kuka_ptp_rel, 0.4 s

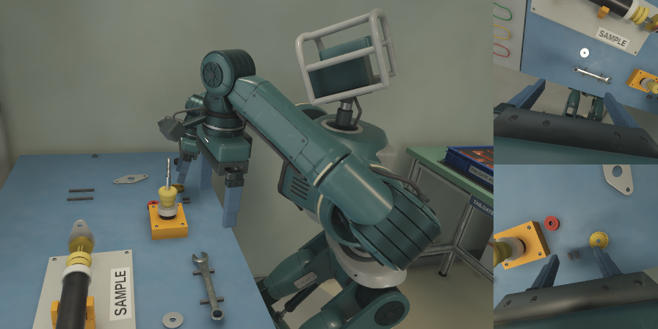R joints 108 52 -97 122 -88 85 -113, 415 -183 88, 21 2 -98, 6 -100 0, 65. L joints 142 60 -104 102 -57 114 -119, 359 307 285, 1 -1 -100, 26 -96 1, 110. Torso joints 249. Base. Camera 421 854 603, -17 -89 -41, -98 14 10

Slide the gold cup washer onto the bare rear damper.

R: PTP_REL {A1 -3.63, A2 3.85, A3 -1.43, A4 -8.56, A5 5.10, A6 3.17, A7 -12.43}
L: PTP_REL {A1 0.03, A2 0.06, A3 0.01, A4 0.06, A5 0.01, A6 0.01, A7 0.01}
